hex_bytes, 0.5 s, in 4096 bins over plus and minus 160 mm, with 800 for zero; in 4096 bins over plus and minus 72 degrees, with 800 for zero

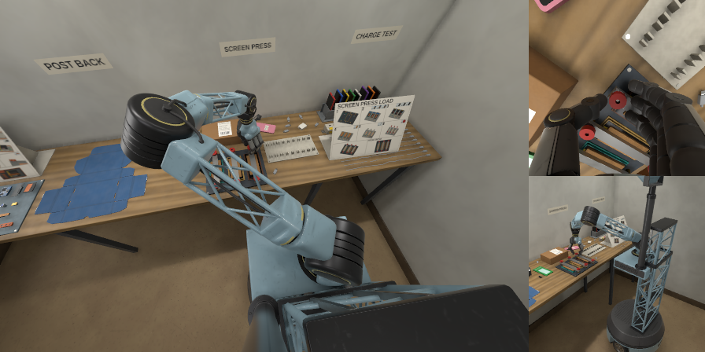R -82 747 660, 1 100 1, 74 0 -67, 40, tips 0 -29 175, 30 27 178, 0 35 180, -30 27 178. Base. Camera 805, 0 85 53, 100 0 0

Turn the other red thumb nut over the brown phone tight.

81080278B808807672C8C80080E7FA8008008008007CF7F280081A7FD800800800
